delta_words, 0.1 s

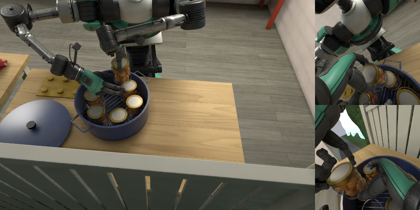R -164 684 617, 66 59 46, 57 0 -82, 87, tips 15 -5 124, 23 97 125, 6 98 126, -10 40 66, -22 39 59. L -140 615 667, 1 100 1, 9 1 -100, 66, tips 15 -5 124, 24 -86 125, 7 -86 125, -10 -43 56, -22 -41 51. Base. Camera 854, 2 81 59, 100 -2 0

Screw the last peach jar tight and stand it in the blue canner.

R left 56 near 20 tipnear 4 cw 3 tipleft 6 close 1t500500500i500500500m500500500r500500499l500500500 L left 32 down 1 away 4 ccw 24 close 15t502464495i498516499m500519496r500500500l500500500 B500500500
